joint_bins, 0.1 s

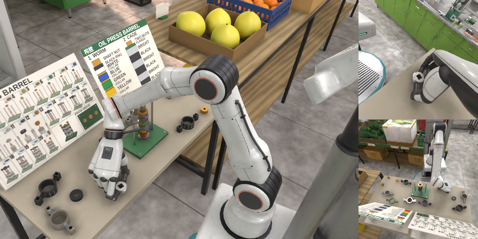R joints 5 25 108 13 83 -145, 494 76 -3, -14 -2 -99, -15 99 0, 19, tips 24 38 154, 24 96 156, 9 61 100, -14 57 89, -30 57 80. Torso joints 406. Base. Camera 73 635 959, 27 -69 -67, -91 -41 6

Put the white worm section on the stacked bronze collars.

128 128 128 128 128 128 9 128 128 128 128 128 128 128 128 127 128 129 127 127 129 127 128 128 128 128
